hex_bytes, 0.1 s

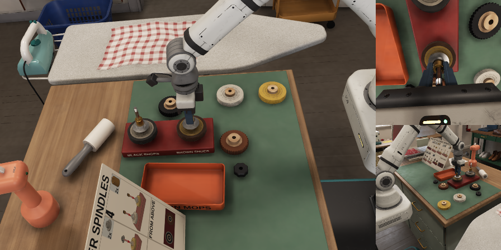R -77 786 699, -1 100 1, 3 -1 100, 21. Base. Camera 903, -8 76 65, 99 10 0

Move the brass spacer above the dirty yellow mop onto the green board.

802801754800800800FF0800800800
